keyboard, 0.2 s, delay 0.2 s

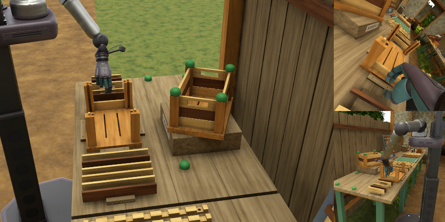R -279 879 1696, 1 100 1, 18 1 -98, 21, tips 15 29 124, 23 65 125, 7 65 125, -10 40 66, -21 39 59. Base. Camera 977, 0 51 86, 100 -1 0

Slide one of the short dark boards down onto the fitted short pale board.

> f2 w5
